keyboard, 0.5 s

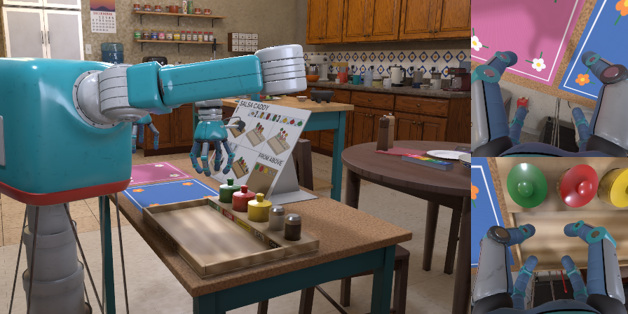R -57 275 1100, 4 100 -7, -29 -6 -96, 53, tips 0 -33 123, 34 0 123, 0 33 123, -34 0 123. L -319 273 1420, -8 99 9, 100 8 2, 105, tips 0 59 123, 59 0 123, 0 -59 123, -59 0 123. Base. Camera 1183, 0 21 98, 100 -1 0

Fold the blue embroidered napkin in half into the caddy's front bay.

R> a80 f5 w77 k2 l1 L> d35 f18 s17 i1 e14 j2
